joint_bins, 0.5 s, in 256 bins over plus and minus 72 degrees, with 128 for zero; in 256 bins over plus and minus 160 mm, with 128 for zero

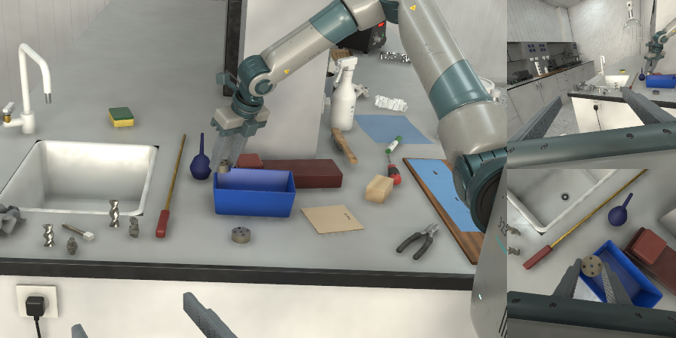R joints -18 129 -13 106 -80 42 74, 525 -648 127, 24 -27 -93, -78 -62 -2, 43. L joints 36 28 -9 120 -100 61 -17, 634 99 265, 48 -87 -7, -88 -48 0, 128. Torso joints 703. Camera 558 683 752, -7 -90 -43, -100 4 7

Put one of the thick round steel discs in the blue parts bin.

114 121 124 130 106 117 152 66 128 128 128 128 128 128 128 255 128
